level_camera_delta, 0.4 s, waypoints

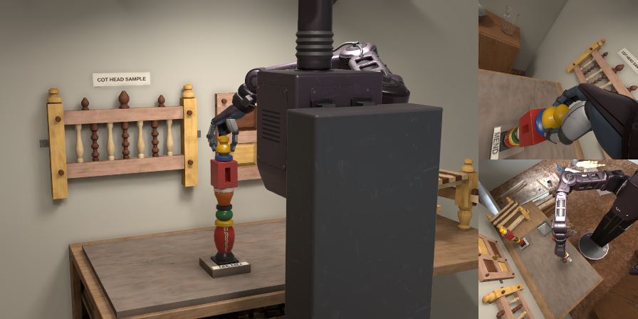R -42 274 1624, 0 100 0, -94 0 35, 35, tips 13 14 105, 20 62 105, 5 62 105, -8 36 47, -18 35 43. Base. Camera 631, 0 19 98, 100 0 0

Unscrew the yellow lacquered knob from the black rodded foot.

R500501499501416501486t499505500i500497500m500497500r500500500l500500500 B500500500
